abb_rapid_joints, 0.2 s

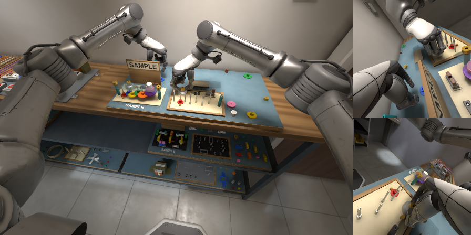R joints 82 27 -59 77 107 -75 -43, 657 70 909, 0 -2 -100, -29 96 -2, 4, tips 17 37 122, 18 67 123, 7 47 76, -11 43 68. L joints 76 47 -51 68 105 -76 -42, 771 205 933, 0 0 -100, -26 97 0, 12, tips 15 -31 134, 16 -71 135, 7 -47 80, -11 -43 71. Torso joints 598. Base. Camera 136 13 1296, 67 11 -74, 16 -99 0
T_ROB_R: MoveAbsJ [82.3,27.2,-58.7,77.3,106.9,-75.0,-43.1], vmax, fine, tool0;
T_ROB_R: g_MoveTo 3.5;
T_ROB_R: Set_thumb [17.5,37.0,122.0];
T_ROB_R: Set_index [18.3,66.8,123.0];
T_ROB_R: Set_middle [6.8,46.6,75.6];
T_ROB_R: Set_ring [-10.5,43.2,67.5];
T_ROB_L: MoveAbsJ [75.8,47.4,-51.2,67.7,105.0,-76.3,-41.9], vmax, fine, tool0;
T_ROB_L: g_MoveTo 11.8;
T_ROB_L: Set_thumb [15.4,-31.0,134.0];
T_ROB_L: Set_index [16.2,-70.6,135.4];
T_ROB_L: Set_middle [7.2,-47.3,80.3];
T_ROB_L: Set_ring [-10.5,-43.4,70.8];
Set_torso [598.3];
Set_base [0.0,0.0,0.0];

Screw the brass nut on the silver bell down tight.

T_ROB_R: MoveAbsJ [81.1,34.2,-64.8,93.7,89.9,-59.7,-5.2], vmax, fine, tool0;
T_ROB_R: g_MoveTo 0.0;
T_ROB_R: Set_thumb [18.0,43.9,119.4];
T_ROB_R: Set_index [19.4,59.7,120.4];
T_ROB_R: Set_middle [6.8,46.7,73.3];
T_ROB_R: Set_ring [-10.5,43.1,65.3];
T_ROB_L: MoveAbsJ [75.8,47.4,-51.2,67.6,105.0,-76.3,-42.0], vmax, fine, tool0;
T_ROB_L: g_MoveTo 12.0;
T_ROB_L: Set_thumb [15.2,-30.9,134.0];
T_ROB_L: Set_index [16.0,-70.4,135.3];
T_ROB_L: Set_middle [7.1,-47.4,80.0];
T_ROB_L: Set_ring [-10.6,-43.5,70.7];
